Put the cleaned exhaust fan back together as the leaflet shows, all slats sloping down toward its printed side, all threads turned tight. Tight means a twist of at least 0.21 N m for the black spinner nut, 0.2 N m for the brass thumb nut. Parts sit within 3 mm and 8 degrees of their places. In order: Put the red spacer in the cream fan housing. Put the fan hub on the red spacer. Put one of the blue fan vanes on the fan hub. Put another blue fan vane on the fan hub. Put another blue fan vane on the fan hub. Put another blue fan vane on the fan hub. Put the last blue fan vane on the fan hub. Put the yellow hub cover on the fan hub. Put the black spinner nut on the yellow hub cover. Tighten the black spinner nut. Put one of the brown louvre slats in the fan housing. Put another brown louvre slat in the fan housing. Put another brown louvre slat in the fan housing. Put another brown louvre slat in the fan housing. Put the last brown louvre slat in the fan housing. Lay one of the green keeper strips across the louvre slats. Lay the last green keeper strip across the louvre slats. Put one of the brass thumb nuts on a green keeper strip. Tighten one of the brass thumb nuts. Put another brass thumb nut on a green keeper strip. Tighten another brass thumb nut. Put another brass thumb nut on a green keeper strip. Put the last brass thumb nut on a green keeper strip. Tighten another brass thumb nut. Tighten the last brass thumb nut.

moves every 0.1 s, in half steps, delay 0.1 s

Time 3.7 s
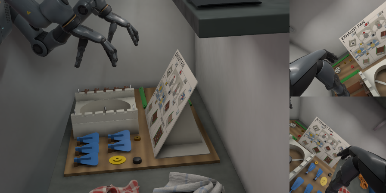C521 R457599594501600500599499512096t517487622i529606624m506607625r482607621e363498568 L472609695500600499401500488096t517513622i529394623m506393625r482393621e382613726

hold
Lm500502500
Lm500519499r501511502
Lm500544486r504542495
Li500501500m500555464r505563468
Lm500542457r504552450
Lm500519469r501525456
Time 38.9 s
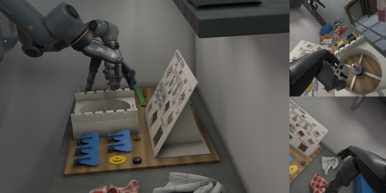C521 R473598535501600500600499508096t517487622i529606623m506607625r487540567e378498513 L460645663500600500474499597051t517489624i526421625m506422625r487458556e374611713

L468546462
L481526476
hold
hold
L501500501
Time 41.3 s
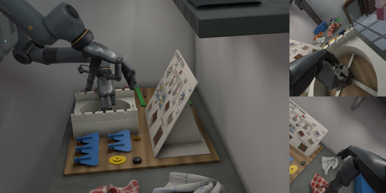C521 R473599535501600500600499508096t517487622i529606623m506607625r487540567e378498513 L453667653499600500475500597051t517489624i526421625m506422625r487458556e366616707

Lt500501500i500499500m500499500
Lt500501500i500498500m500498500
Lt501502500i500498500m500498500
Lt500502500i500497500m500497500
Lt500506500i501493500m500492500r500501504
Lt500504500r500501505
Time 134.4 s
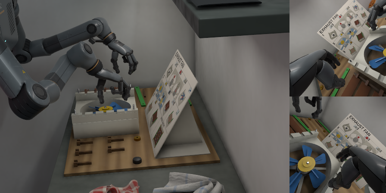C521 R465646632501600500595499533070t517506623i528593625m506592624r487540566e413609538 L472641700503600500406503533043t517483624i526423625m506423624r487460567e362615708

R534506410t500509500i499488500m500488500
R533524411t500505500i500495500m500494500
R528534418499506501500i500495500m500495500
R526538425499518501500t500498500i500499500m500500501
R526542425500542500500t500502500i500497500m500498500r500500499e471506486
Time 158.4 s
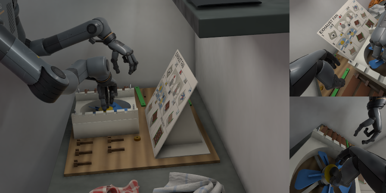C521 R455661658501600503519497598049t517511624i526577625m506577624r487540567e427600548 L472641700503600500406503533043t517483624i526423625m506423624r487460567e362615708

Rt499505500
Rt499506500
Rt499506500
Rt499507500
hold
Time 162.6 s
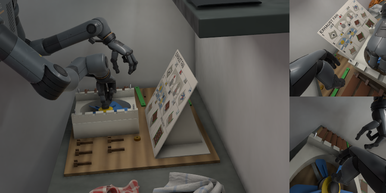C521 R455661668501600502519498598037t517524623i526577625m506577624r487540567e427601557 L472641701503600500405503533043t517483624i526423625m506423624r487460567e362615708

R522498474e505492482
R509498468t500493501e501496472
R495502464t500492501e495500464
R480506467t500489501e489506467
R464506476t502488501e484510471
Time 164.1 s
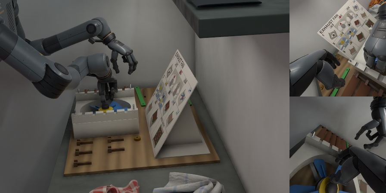C521 R456661668501600502519498598042t521519624i526577625m506577624r487540567e428601558 L472641700503600500405503533043t517483624i526423625m506423624r487460567e362615708

R515502462t496496500
R496502460t498494500
R479502465t500493500
R467502479t502493500
R468500491t504495500
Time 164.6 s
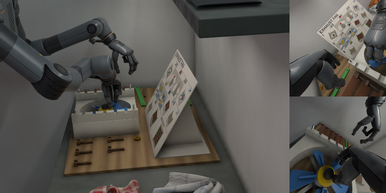C521 R459661660502600502519498598042t512518623i526577625m506577624r487540567e428600551 L472641700503600500406503533043t517483624i526423625m506423624r487460567e362615708

R477500499t506498500
Rt505502500
hold
Rt502505500
Rt501506500
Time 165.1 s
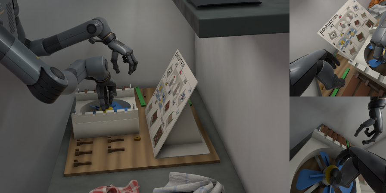C521 R455661659502600502519498598049t517511623i526577625m506577624r487540567e426601549 L472641700503600500406503533043t517483624i526423625m506423624r487460567e362615708

Rt501507500
Rt501508500
Rt501508500
Rt500509500
hold
R500500497500502500500t500509500
R499500487500504500500t500510500
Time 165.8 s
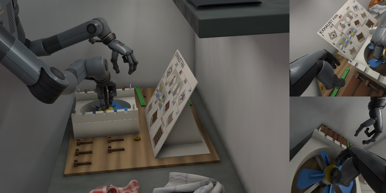C521 R454661658501600502519498598047t517514624i526577625m506577624r487540567e426601549 L472641700503600500406503533043t517483624i526423625m506423624r487460567e362615708

R498502483t500501500i500495500m500495501
R498502486500502500500t499497500
Rt499503500i500498500m500499500
R500502497t500514498i500496499m500497498r500500498
Rt500503500m500496500r500500501
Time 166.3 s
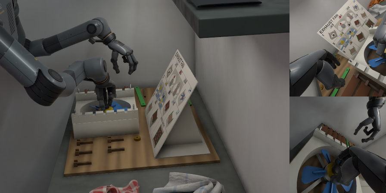C521 R454662656502600502521498598038t517519624i526573625m506574625r487540567e425602546 L472641700503600500405503533043t517483624i526423625m506423624r487460567e362615708

Rt500503500i499494500r500500501
Rt500498500m500496500r500500501
Ri500496500m500495500
Ri500495500m500495500
Ri500495500m500495500
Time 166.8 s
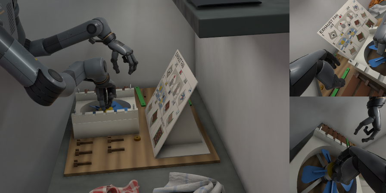C521 R454662655501600502521498598027t517523623i525566625m506567625r487540567e425602546 L472641700503600500405503533043t517483624i526423625m506423624r487460567e362615708

Ri500495500m500495500
Rt500502500i500498500m500499500
Rt501516497i499492498m500493497r500500498
Rt503529491i499486495m500487494r500500497
Rt504536486i499481492m500483491r500500497
Rr500500497
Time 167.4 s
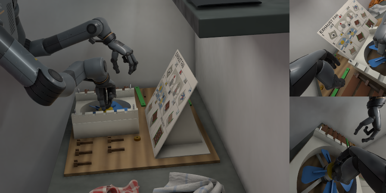C521 R454662656501600502521498598021t517526623i525563625m506563625r487540565e425602546 L472641700503600500406503533043t517483624i526423625m506423624r487460567e362615708

Rt504535486i498479492m500481491r500500497
Ri498480492r500500497
Rr500500497
hold
R501498499500508500500r500501497
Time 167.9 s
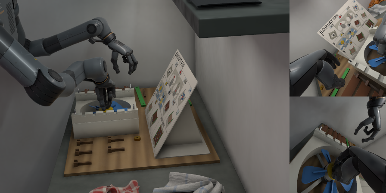C521 R454662656502600502521498598019t517526623i525563625m506562624r487540560e425602546 L472641700503600500406503533043t517483624i526423625m506423624r487460567e362615708

R500498500500544500500
R500498500500582500500
R501498499501604501500r500501499
R501498499501612501500e409562564
R501498499500614500500
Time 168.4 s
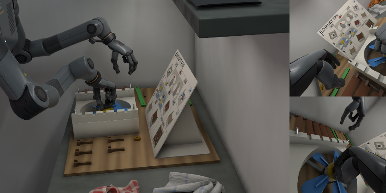C521 R454662656501600502581498559019t513527623i525561624m506564625r487542557e405617554 L472641700503600500405503533043t517483624i526423625m506423624r487460567e362615708

R501498499501608499500
R500496497501572499500t511535486i499482493m500480490r500501499
hold
Rt515535486m500479490
hold
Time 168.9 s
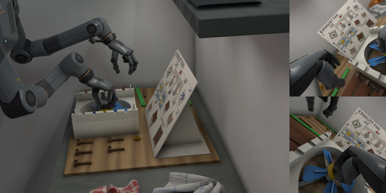C521 R454662656502600502599498512018t509527622i525560624m506564625r486543556e396621567 L472641701503600500405503533043t517483624i526423625m506423624r487460567e362615708

Rt516535486
hold
Rt513529490i499486494m500483492
R499496496499504501500t504512497i500494498m500493497
Rt498500500i500501500m500501500
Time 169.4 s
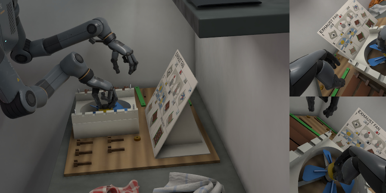C521 R454662656502600502599498511019t512526623i525561624m506564625r486543556e396621567 L472641700503600500406503533043t517483624i526423625m506423624r487460567e362615708

Rt498499500i500501500m500501500
Rt499499500i500502500m500501500
R497498497500500500500t500499500i500501500m500502500
Rt501496500i500504500m500505500r500500501
R500500500t503491500i501510500m500509500r500499505
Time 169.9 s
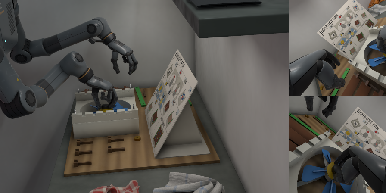C521 R454662655502600502599498510025t510524623i525566625m506566625r486543556e396621567 L472641700503600500406503533043t517483624i526423625m506423624r487460567e362615708

Rt505492500i501514499m500510499r500497506
Rt504495500i501509499r500498507
Rt503499501i500503500r500499505
Rt502500500m500501500r500500504
hold
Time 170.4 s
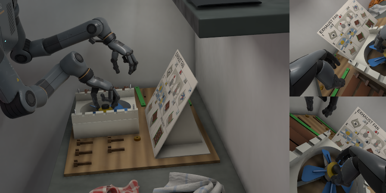C521 R454662655502600501599498510044t516516624i526577625m506577624r487541566e396621567 L472641700503600500406503533043t517483624i526423625m506423624r487460567e362615708

hold
R500496500
R499476496e507498496
R498454489500502500500e506498492
R493444463500508500500e494504478
R486448434499514501500e482508462
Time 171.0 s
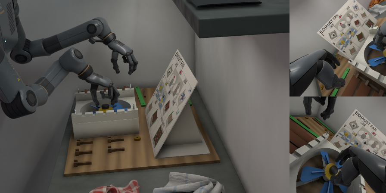C521 R454656654502600502599498510044t517516623i526577625m506577624r487541566e397620566 L472641700503600500406503533043t517483624i526423625m506423624r487460567e362615708

R480462407497518500500
R478478390497522500500
R476492381497524500500
R476500381497524500500e448500423
R477510383496522501500e449492420
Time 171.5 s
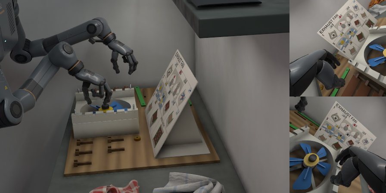C521 R449648629502600500600498493044t517516623i526577625m506577624r487541566e387623551 L472641700503600500406503533043t517483624i526423625m506423624r487460567e362615708

R477516383496520501500e442486418
R477522386499512501500e439474412
R478526393e441464408
R481524414e454462426
R486518440e468468448
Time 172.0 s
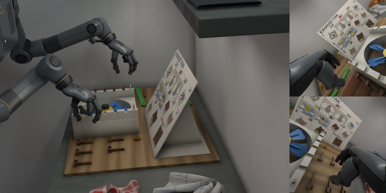C521 R442653596502600499598498479044t517516623i526577625m506577624r487541566e369615523 L472641700503600500406503533043t517483624i526423625m506423624r487460567e362615708

R494510470
R499502493
R500500500
hold
hold
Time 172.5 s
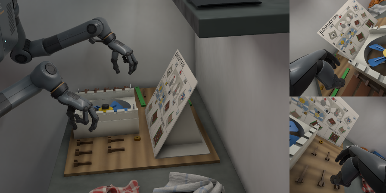C521 R441655590502600499598498479044t517516623i526577625m506577624r487541566e367613520 L472641700503600500406503533043t517483624i526423625m506423624r487460567e362615708

L497500500501502501500
L494504503504506502500e499500499
L488508505510514502500
L481512509517522504500e491496505
L474516513522528504500e488496508
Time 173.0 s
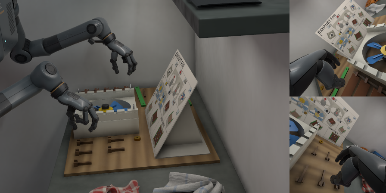C521 R441655590502600499598498479044t517516623i526577625m506577624r487541566e367613520 L471642701502600504407500538043t517483624i526423625m506423624r487460567e362615708

L467518517525536504500e484492512
L461520519529544506500e482490516
L458522522532550509500e481486518
L454524523534556510500e481484520
L452522525534564510500e478482520
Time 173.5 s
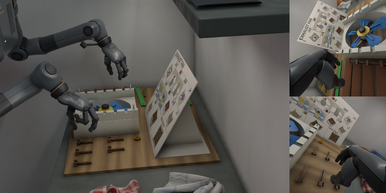C521 R441655590502600499598498479044t517516623i526577625m506577624r487541566e367613520 L460648707504595531431480570043t517483624i526423625m506423624r487460567e356611713

L449520525533570513500e476482522
L449520525533574513500e478480523
L448520523529578514500e475478523
L448518523526580517500e476476522
L448516520525582518500e478474523
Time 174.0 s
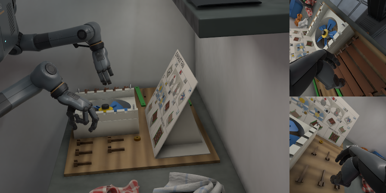C521 R441655590502600499598498479044t517516623i526577625m506577624r487541566e367613520 L448653714521585549485454587043t517483624i526423625m506423624r487460567e350607718

L450514516519582518500e479474522
L453514513515582519500e479474519
L454514509512578519500e484476518
L454512506508574520500e484476518
L456510505505570520500e485476516
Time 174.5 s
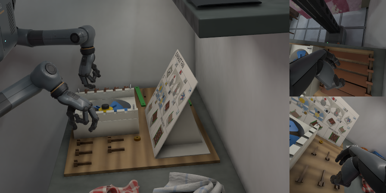C521 R441655590502600499598498479044t517516623i526577625m506577624r487541566e367613520 L434657718544583535560444557043t517483624i526423625m506423624r487460567e343599724

L459510502502564520500e488478514
L463508498499558517500e490480512
L466506498498548515500e490482509
L472506499497540514500e493486507
L477504499497532511500e495490507
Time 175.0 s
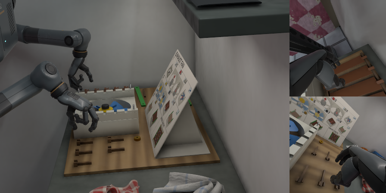C521 R441655590502600499598498479044t517516623i526577625m506577624r487541566e367613520 L423660717543590511588456515043t517483624i526423625m506423624r487460567e340593727

L483502499497522508500e497492506
L490500498498512504500e499496501
L496500498500506503500
hold
hold
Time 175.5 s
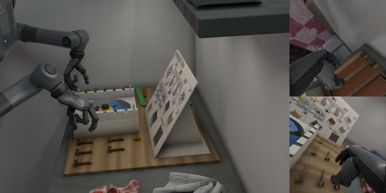C521 R441655590502600498598498479044t517516623i526577625m506577624r487541566e367613520 L420660717539592503592461502043t517483624i526423625m506423624r487460567e340592728

L499488501e498490507
L499482501e499478514
L499508501e505480514
L499538501e507494507
L499552501
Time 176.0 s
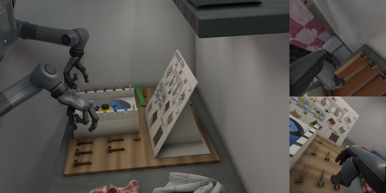C521 R441655590502600499598498479044t517516623i526577625m506577624r487541566e367613520 L419659717539592503592461502043t517483624i526423625m506423624r487460567e340589730

L500548500
L499528499
L499508499
hold
L500500500
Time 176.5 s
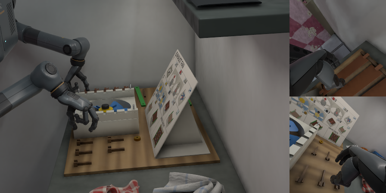C521 R441655590502600499598498479044t517516623i526577625m506577624r487541566e367613520 L419669717539592503592461502043t517483624i526423625m506423624r487460567e342591730

hold
hold
hold
L506512500499494499500
L513524502497490500500
L514528501497494500500
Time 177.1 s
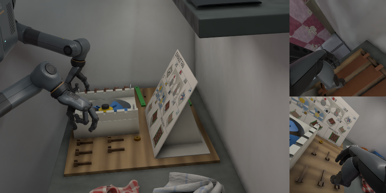C521 R441655590502600499598498479044t517516623i526577625m506577624r487541566e367613520 L421671717539592503592461506043t517483624i526423625m506423624r487460567e343593729

L511526501
L507516502
hold
hold
Lt500497500i500503500m500503500
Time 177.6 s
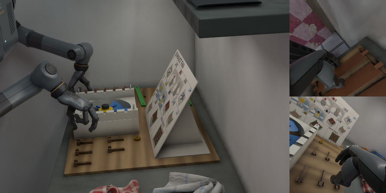C521 R441655590502600499598498479044t517516623i526577625m506577624r487541566e367613520 L422675717539592503592461507043t517483624i526423625m506423624r487460567e345594728

Lt500491500i499508500m500508500
Lt500488500i499511500m500512500
Lt500498500i500503500m500502500r500500499
Lt500496499i500501500m500501499r500500498
Lt501493498i500500499m500502498r500500497
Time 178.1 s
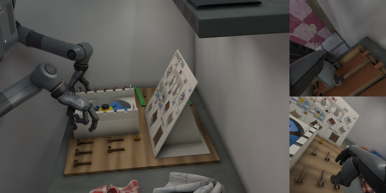C521 R441655590502600499598498479044t517516623i526577625m506577624r487541566e367613520 L422675717539592503592461507030t517477624i525431625m506430625r487460567e345594728

Lm500503499r500500497
Li500503500m500505499r500500497
Li500503500r500500497
Lt500495499r500500497
Lt500494499m500505498r500500497
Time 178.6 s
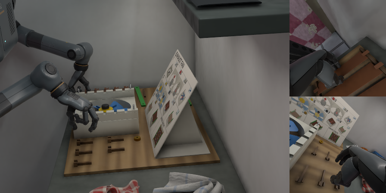C521 R441655590502600499598498479044t517516623i526577625m506577624r487541566e367613520 L422675717539592503592461507026t517474623i525433624m506430624r487460562e345594728

Lm500503500r500500497e497508494
Lt500495500i500501500m500503500e492522480
Lr500499498e487534468
Lm500503499e486538461
Lr500499498e489534464
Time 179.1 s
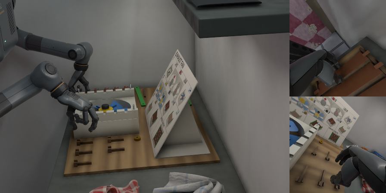C521 R441655590502600499598498479044t517516623i526577625m506577624r487541566e367613520 L422675717539592503592461507022t517472623i525434624m506433625r487459558e343598724

Lr500499499
Lr500499499
L500502500r500499499
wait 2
Lt500497499i500499500m500501499r500500501
Lt500503500i500495501m500497500r500501505e503494506
Lt500509500i501490501m500492500r500503507
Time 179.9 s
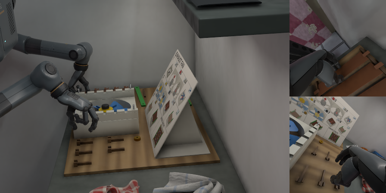C521 R441655590502600499598498479044t517516623i526577625m506577624r487541566e367613520 L422675717539592503592461507022t517472623i525434624m506433624r486458557e342602720

Lt500511500i501489500m500491500r500501506
Lt500509500i501493500m500493500r500500506
Lr500500504
hold
hold
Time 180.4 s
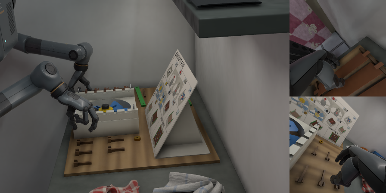C521 R441655590502600499598498479044t517516623i526577625m506577624r487541566e367613520 L422675717539592503592461507043t517483623i526423625m506423624r487460566e342602721

Le502494509
hold
Le504490510
hold
L499486501e502484514
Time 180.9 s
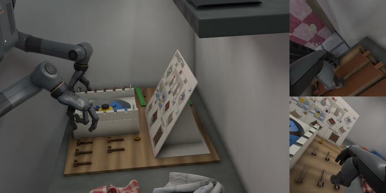C521 R441655590502600499598498479044t517516623i526577625m506577624r487541566e367613520 L422675717539592503592461507044t517483623i526423625m506423624r487460566e343600723

L498464504e500466530
L497450514e496462531
L492448524499498501500e494452532
L488462516e496454528
L492484494500500503500
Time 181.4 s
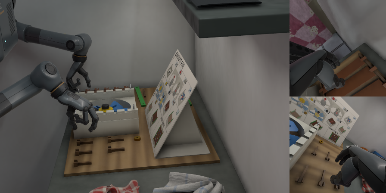C521 R441654590502600499598498479044t517516623i526577625m506577624r487541566e367613520 L421665721539592503592461508044t517483623i526423625m506423624r487460566e342591729

L495508480
L498528477
L499530484
L500516494
hold
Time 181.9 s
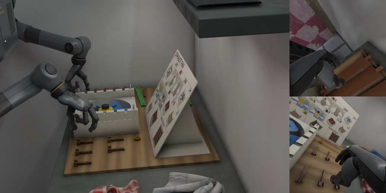C521 R441655590502600499598498479044t517516623i526577625m506577624r487541566e367613520 L420668717537593503592462508044t517483623i526423625m506423624r487460566e343591730

hold
hold
hold
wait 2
L509516498499498499500
L517532498499496496500
